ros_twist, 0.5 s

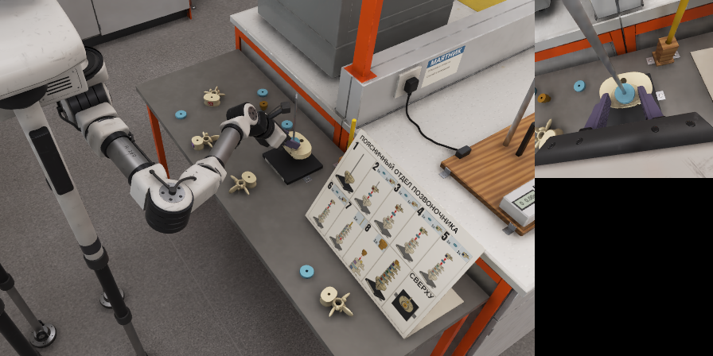R 732 -155 103, 70 0 -72, -1 -100 0, 48. Base. Camera 80 -1032 1171, 36 55 -75, 84 -54 1

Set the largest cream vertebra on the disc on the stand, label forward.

twist: {linear: {x: -0.107, y: 0.097, z: 0.057}, angular: {x: -0.02, y: 0.29, z: 0.31}}
gripper: {position: 0.072}
cmd_vel: {linear: {x: 0.000, y: 0.000}, angular: {z: 0.000}}
